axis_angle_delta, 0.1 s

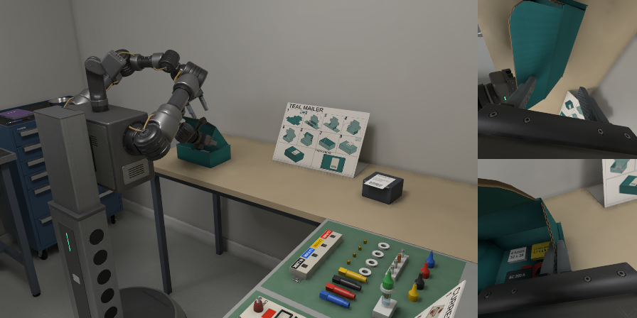R 567 -93 967, 88 -2 -48, -2 -100 -1, 2. L 594 10 1098, 23 -30 -93, 97 -2 25, 76. Base. Camera -800 -1356 1607, 72 59 -37, 62 -78 -3

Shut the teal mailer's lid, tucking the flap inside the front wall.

right position: 0.1 0.0 0.0; rotation: 0.21 0.97 -0.08 0.6; gripper: 0.0
left position: -0.6 0.0 -3.0; rotation: 0.04 1.00 -0.03 9.7; gripper: 7.7
base: 0.0 0.0 0.0
